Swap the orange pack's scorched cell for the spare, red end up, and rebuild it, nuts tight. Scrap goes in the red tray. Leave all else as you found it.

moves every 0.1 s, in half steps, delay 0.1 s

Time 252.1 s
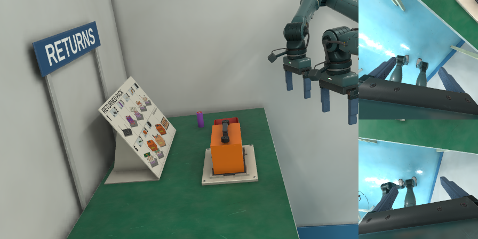C519 R592610575500600501478500597110e634531632 L597608502500600499478501597110e630557434

hold
R500496500 L500496500
R500484500e500484500 L500484500e500484500
R500468500e500466500 L500466500e500466500
R500454500e500456500 L500454500e500456500
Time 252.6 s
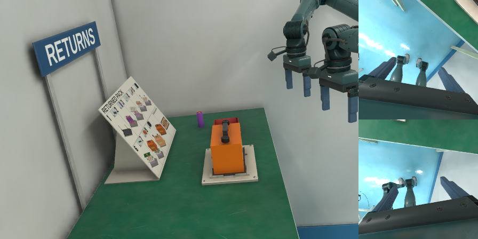C519 R592608575500600501478500597110e634530632 L597605502500600499478501597110e630556434

R500446500e502454500 L500448500e500452500
R500450500e502456500 L500450500e500454500
R500458500e500458500 L500456500e500458500
R500462500e500458500 L500462500e500460500
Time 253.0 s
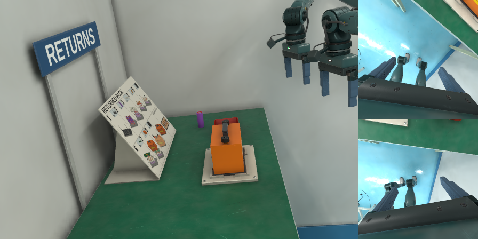C519 R592597575500600501478500597110e635520633 L597594502500600500478500597110e630546434

R500462500e500460500 L500462500e500460500
R500460500e500460500 L500462500e500460500
R500462500e500460500 L500462500e500460500
R500470500e496462500 L500470500e500466500
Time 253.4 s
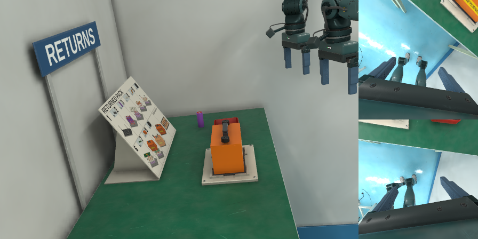C519 R592588575500600501478500597110e635511633 L597585502500600499478500597110e630537434

R500484500e496476500 L500484500e500478500
hold
hold
hold
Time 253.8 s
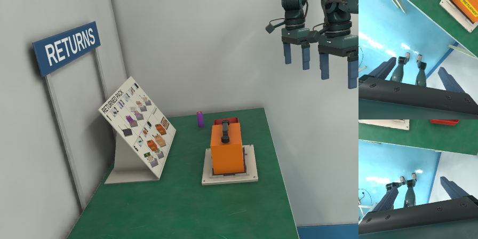C519 R592585575500600500478500598110e634506632 L597583502500600499478501597110e630532434

hold
hold
R500500500 B506498496
B519495486
B533491476
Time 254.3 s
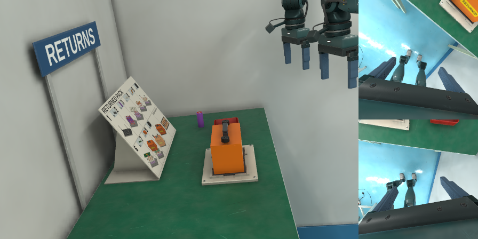C519 R591585575500600501478499598110e634506633 L596582502500600500478500598110e629532434

B538490472
B533491476
B519495486
hold
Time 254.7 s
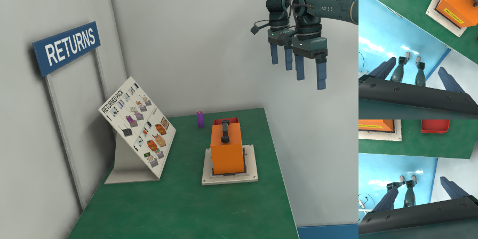C519 R579586584501600500485500599110e627506638 L579583511500600499485501599110e607532440

B500500500
hold
B502500498
B504499497
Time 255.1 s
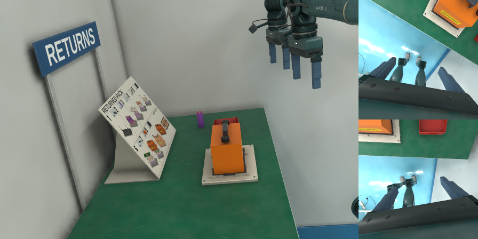C519 R579585585500600500486500599110e626506639 L578582512500600499486500599110e605532441

B505498497
B506498496
B506499495
B507499495
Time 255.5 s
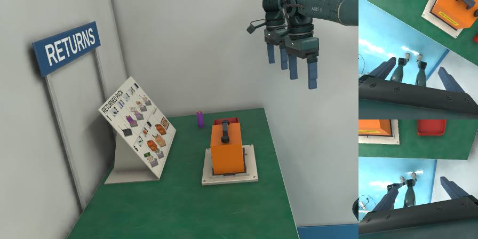C519 R578585586500600500487500599110e625506640 L576582513500600499487501599110e602532442

B508498495
B508498494
B508498494
B509498494
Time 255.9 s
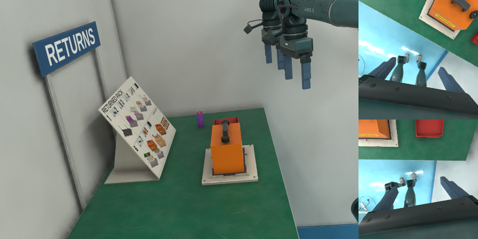C519 R575585588500600500489500599110e624506641 L572582515500600499489501599110e597532444

B510497493
B510497492
B510497493
B510498493
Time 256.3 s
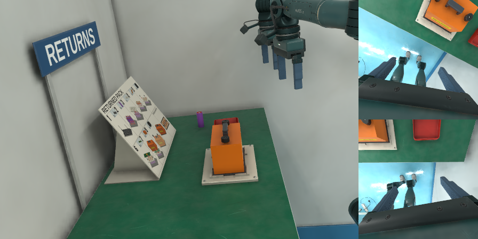C519 R572585591500600500491500600110e622506642 L568582518500600499491501600110e591532446

B510498492
B510497492
B511497493
B511497493
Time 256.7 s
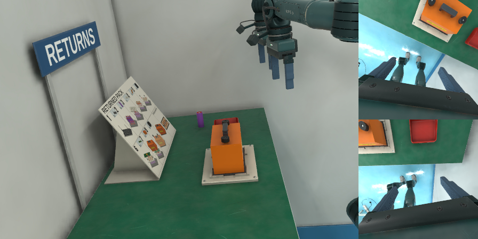C519 R569585594500600501493500600110e620506644 L563582521500600500493500600110e585532449

B510498493
B509498493
B509498493
B509497493
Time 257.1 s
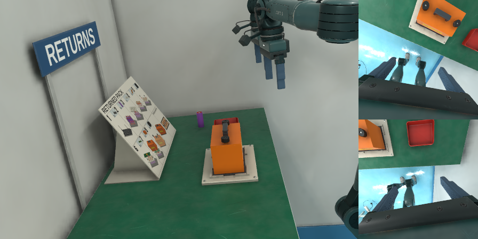C519 R566585597500600500495500600110e618506646 L559582524500600499495501600110e579532451

B509497494
B508498494
B507499495
B506499496
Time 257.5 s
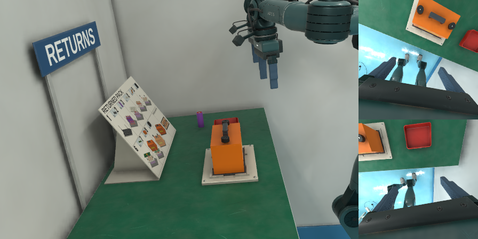C519 R564585600500600500497500600110e617506648 L555582527500600499497501600110e574532454

B506498496
B505498496
B504499497
B503500498
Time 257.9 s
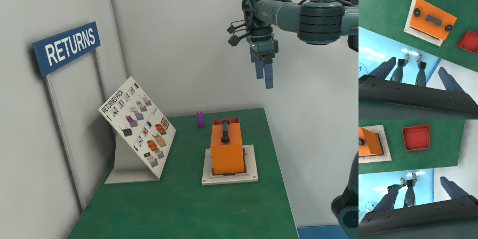C519 R562585601500600500499500600110e616506649 L552582529500600499498501600110e570532456

B502500498
hold
hold
hold
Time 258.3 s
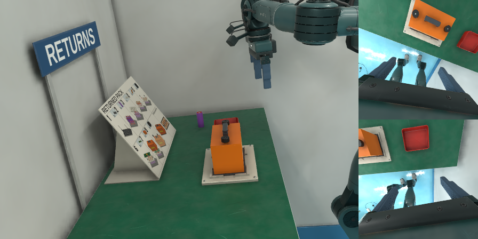C519 R562585602500600500499500600110e616506649 L551582530500600499499501600110e569532456

hold
hold
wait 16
B502502499
B508507496
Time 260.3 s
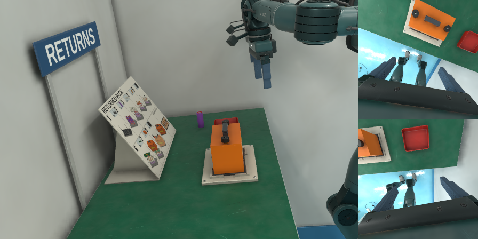C519 R562585602500600500499500600110e616506649 L551582530500600499499501600110e569532456

B517514491
B525521487
B532526484
B537530481
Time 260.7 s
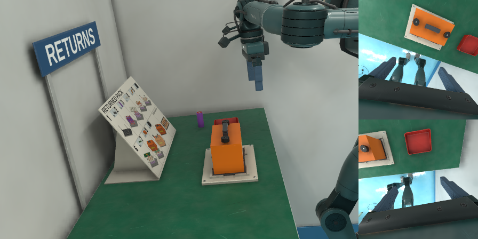C519 R557585599500600500502500600110e612506645 L545582527500600499501501600110e561532453

B539532480
B538532480
B536529481
B532526483
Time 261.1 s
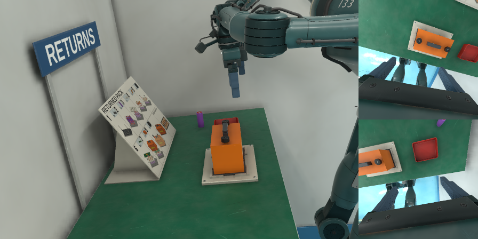C519 R543585590500600500508500600110e603506633 L526582519500600500508500600110e540532445

B525521487
B517514491
B509507495
hold
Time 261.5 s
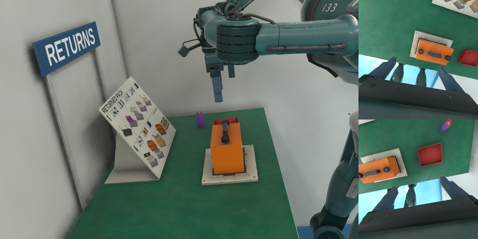C519 R536585585501600501512499599110e596506626 L516582515500600500512500599110e525532440

hold
hold
hold
hold
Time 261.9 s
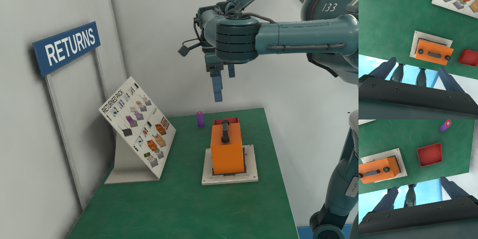C519 R536585586500600500512500599110e595506626 L517582516500600500512500599110e524532440

hold
hold
E501511
E503536
E505566
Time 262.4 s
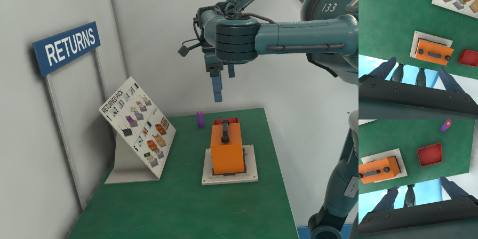C519 R536585586500600500512500599110e595506626 L516582515500600500512501599110e524532440

E507586
E507585
E505563
hold
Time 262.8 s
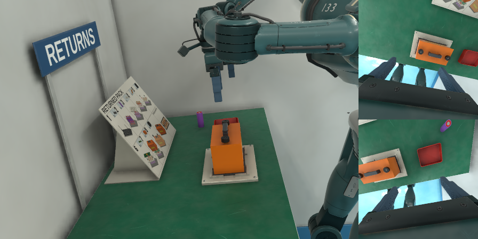C519 R536585586500600500512500599110e595506626 L516582515500600500512501599110e524532440

hold
hold
hold
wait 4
R501500502500504500500
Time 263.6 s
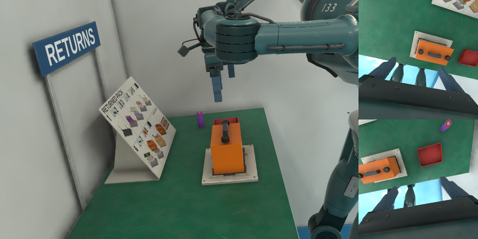C519 R536585586500600500512500599110e595506626 L516582515500600500512501599110e524532440

R500498506500508500500
R502498512501514502500
R503498516501520502500
R504498518503526501500
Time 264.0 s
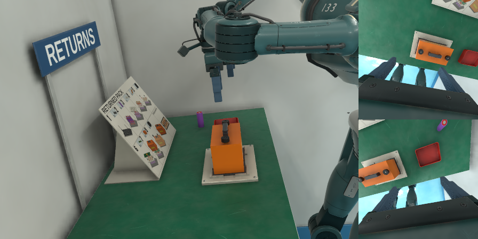C519 R536585587500600501520499598110e596506626 L516582515500600500512500599110e524532440

R503496520503530501500
R506496523501534502500
R507498527501540502500
R508498529501546502500
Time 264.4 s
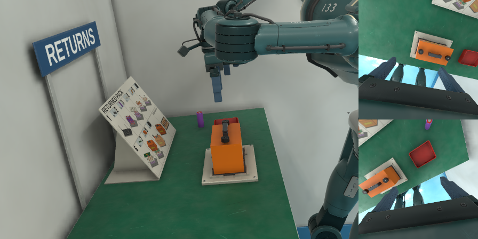C519 R537584592499600502543499590110e600507627 L516582515500600500512500599110e524532440

R509498531501550502500e525516512
R510498530501552502500
R511500532499556503500
R513502531499560503500
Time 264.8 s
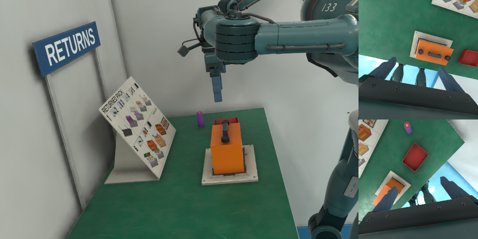C519 R539583599498600503574500567110e605510630 L516582515500600500512500599110e524532440

R514504529499564503500
R514506529499566503500e527530512
R514508527496570501500e528536514
R513510525494572502500e525534510
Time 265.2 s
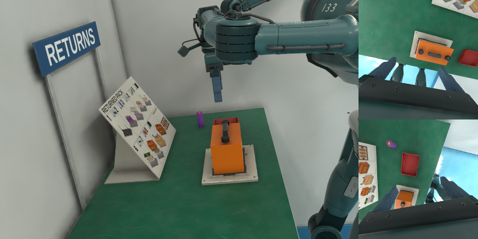C519 R542584606497600503597502524110e612515632 L516582515500600500512500599110e524532440

R512510521496572501500e520534510
R514514516496572499500
R513516514494574500500e517534507
R510518511494576500500e515540507
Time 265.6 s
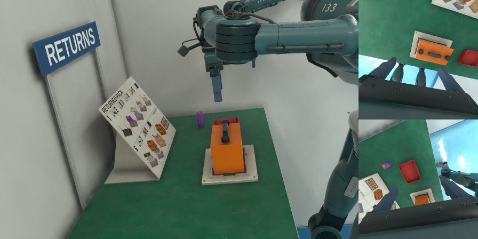C519 R545587610497600500595503470110e617523635 L516582515500600500512500599110e524532440

R506518506495574498500e511544509
R504520501494574496500e505544507
R503522497494574496500e502546506
R502522493494572496500e499544504
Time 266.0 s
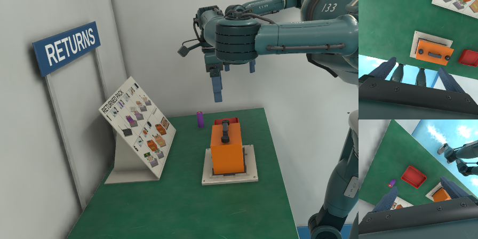C519 R546591612498600498564500423110e619532636 L516582515500600500512500599110e524532440

R497520491494570496500e494542502
R494520487494568496500e491546503
R492518484496566495500e487542500 Le501500502
R491516480496564495500e483538500
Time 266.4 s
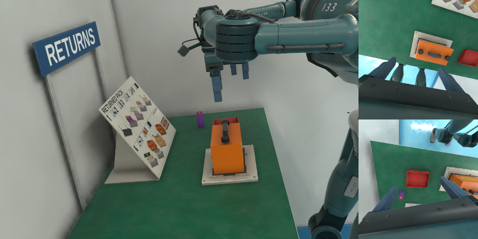C519 R546596610498600494517495402110e618542637 L516582515500600500512500599110e524532440

R488514479496562495500e480534498
R486516477497560492500e478534499
R484512478500558494500e473534497
R483510476500556494500e473528497
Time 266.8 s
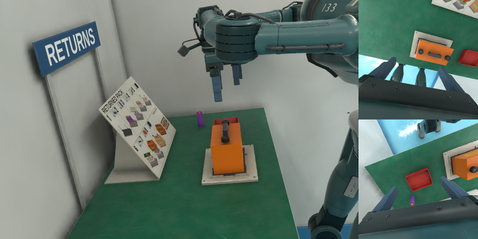C519 R543599605500600493470493405110e614550637 L516582515500600500512501599110e524532440

R485508476500552494500e471522495
R483506476502548495500e471520495
R483504476503546497500e470520493
R483502476503544497500e470516493
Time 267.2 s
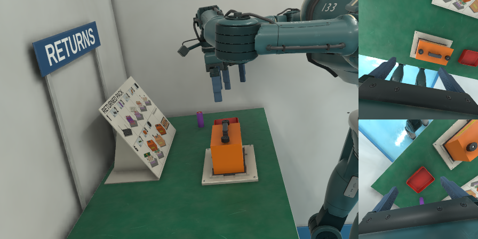C519 R540600601501600493440495420110e607555635 L516582515500600499512501599110e524532440

R484502478503540497500e470512493
R485500480504538499500e473508495
R485498482504534499500e475508494
R488498483504530499500e477508493
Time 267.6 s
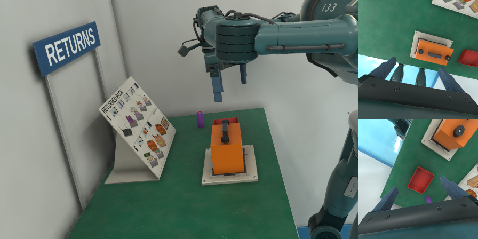C519 R536601595501600496416498446110e601558634 L516582515500600499512501599110e524532440

R488498485502528499500e479504495
R488498485503524501500e482502496
R490498489504520501500e482500496
R492498490504516499500
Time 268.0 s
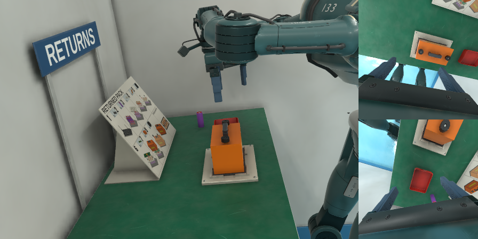C519 R534600592500600498407499463110e596559633 L516582515500600499512501599110e524532440

R493498492502514499500
R495498493501510502500
R499500496501506502500
R499500498
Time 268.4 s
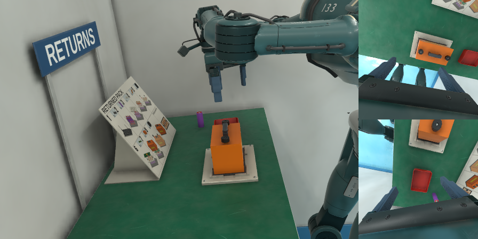C519 R533600591500600500404500472110e593560632 L516582515500600500512501599110e524532440

hold
hold
R500510500500518500460 L500504500500516500460
R501518502499534498460 L501508502500536500460
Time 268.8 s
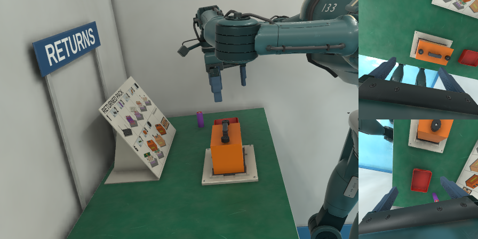C519 R532600590500600500403500474108e593560632 L516582515500600500513501599110e524532440

R501524502499540498460 L501516502500562500460
R500522500500536500460 L501522504500586500460
R500514500500522500460 L503526503500600500460e499512503
R500504500500508500460 L503526503501604502460
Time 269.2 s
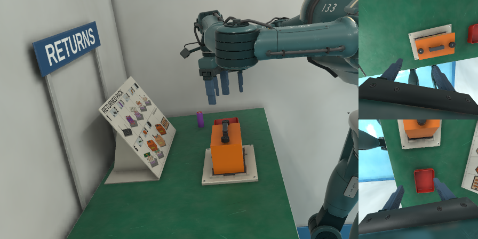C519 R533605590500600500400500501072e593561631 L517586516500600500561500579074e524535441

L503526503501606502467
L503526503500606500500
L501524504500606500500
L503526503500606500500e499512504
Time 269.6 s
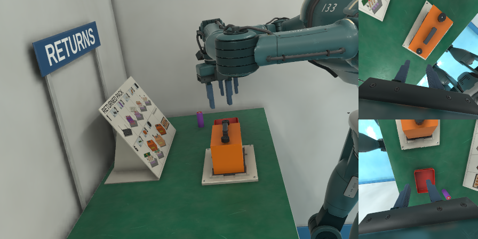C519 R533605591500600500400500503037e593562631 L517592517499600500599501512038e524539441

L503526503500606500500e499510504
L503526503500606500500e499510503
L501526504500606500500e500508500
L501524504500606500500
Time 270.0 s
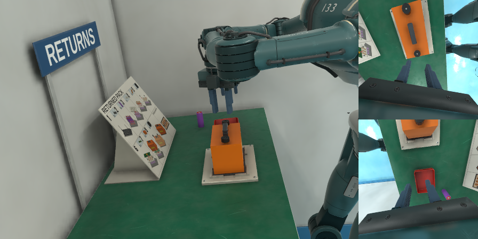C519 R533605591500600500400500503037e593562631 L518598517500600500578500437037e524541442

L503524503500606500500
L504526505503606501500
L503526503503606501500
L503526503500606500500e500506506
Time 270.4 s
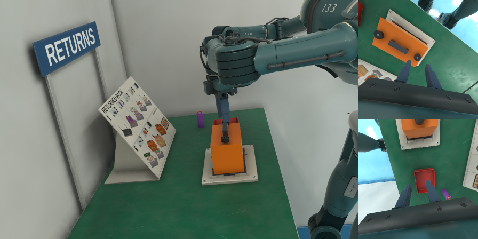C519 R533605591500600500400500503037e593562631 L518603518500600501510501400037e524545442

L503524503500604500500e500502506
L501522504501596502500
L501518502501574502500
L501512502500548500500
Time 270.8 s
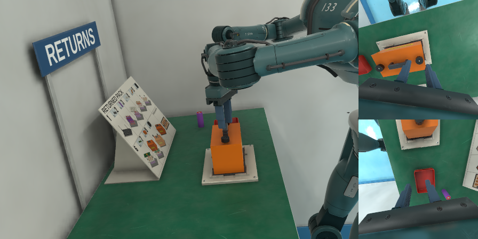C519 R533605591500600500400500503037e593561631 L519608519500600500440500420037e524546443

L500506500500522500500
L500502500500506500500
hold
hold
L493504498500532500500
